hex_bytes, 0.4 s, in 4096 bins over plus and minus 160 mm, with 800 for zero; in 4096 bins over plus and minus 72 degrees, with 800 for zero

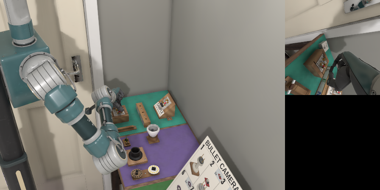R -100 1035 1278, 58 79 19, -30 -1 95, 11, tips 18 28 107, 18 63 108, 6 45 62, -10 43 55, -22 42 51. Base. Camera 1115, 0 60 80, 100 0 0

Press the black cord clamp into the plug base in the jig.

9848C183280C7EF811FFF800800800800800800800800800800800800800800800800800800
